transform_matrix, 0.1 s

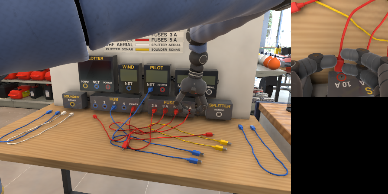R 845 -484 67, 12 11 -99, 1 99 11, 7, tips 0 -16 158, 15 11 159, -15 15 160. Base. Camera -103 -538 413, 93 26 -28, 27 -96 0
matrix: -0.993 0.014 0.117 0.845 0.027 0.994 0.106 -0.484 -0.115 0.109 -0.987 0.067; gripper: 0.007; thumb: 0.000 -0.016 0.158; index: 0.015 0.011 0.159; middle: -0.015 0.015 0.160
base: 0.000 0.000 0.000

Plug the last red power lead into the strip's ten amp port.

matrix: -0.989 -0.107 0.106 0.861 -0.092 0.986 0.140 -0.476 -0.119 0.128 -0.985 0.050; gripper: 0.000; thumb: 0.000 0.006 0.143; index: 0.015 -0.006 0.149; middle: -0.015 -0.006 0.149
